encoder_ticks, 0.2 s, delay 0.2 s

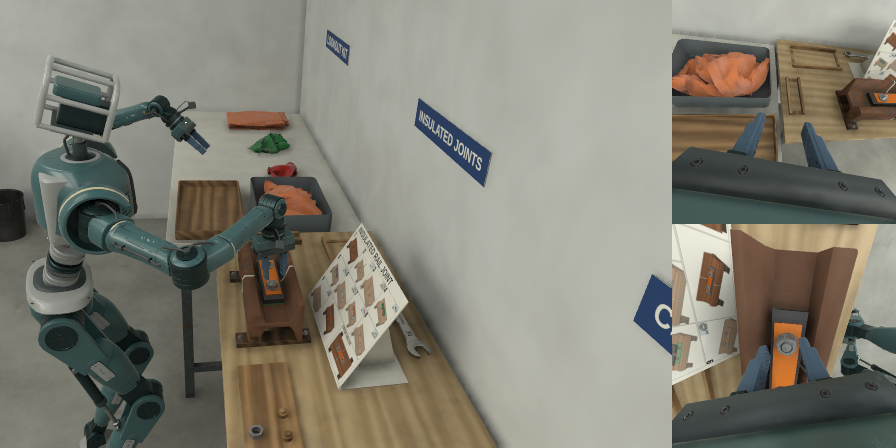R joints 84 59 -74 95 -95 99 119, 492 -335 169, 6 -2 -100, -99 -10 -6, 40. L joints 71 88 -44 125 -85 66 15, 440 310 320, 67 -32 -66, -43 -90 1, 50. Torso joints 397. Base. Camera 17 -1610 1018, 41 80 -45, 91 -41 9
3006,2716,1206,3124,964,3174,3402,40,2857,3051,1553,3471,1075,2795,2218,50,397,0,0,2048

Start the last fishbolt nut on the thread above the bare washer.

2982,2877,1215,3221,849,3058,3190,44,2857,3051,1553,3471,1075,2795,2217,50,397,0,0,2048
